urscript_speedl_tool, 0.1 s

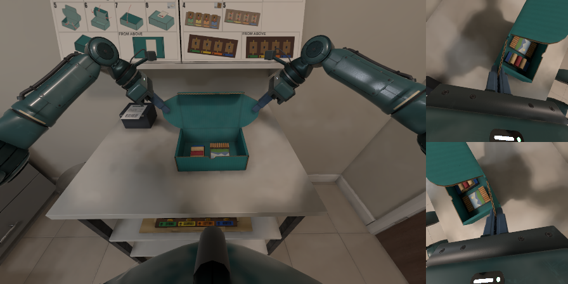R 147 266 471, -54 83 17, 29 -1 96, 2. L -158 266 466, 54 82 18, 30 1 -95, 2. Base. Head 0 42. Camera 435, 0 67 74, 100 0 0

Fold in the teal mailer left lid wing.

speedl(in_tool([0.001, -0.072, 0.014, -0.88, -0.05, 1.18]), a=5) # right
rq_move(254) # right
speedl(in_tool([0.003, 0.075, 0.000, 0.90, 0.11, -1.12]), a=5) # left
rq_move(254) # left
set_base([0.000, 0.000, 0.00])
set_head([0.00, 0.00])
